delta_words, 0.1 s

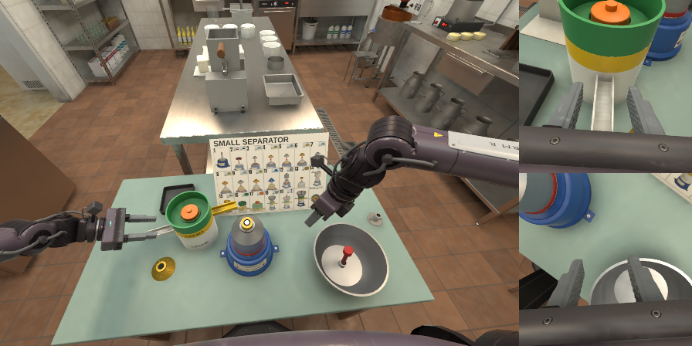R 155 507 285, -26 97 1, 69 17 70, 48. L -332 589 294, 82 50 29, 34 0 -94, 48. Base. Camera 719, 0 75 66, 100 0 0

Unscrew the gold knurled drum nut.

R left 48 up 19 near 4 tipnear 1 cw 4 tipright 4 L right 0 B500500500
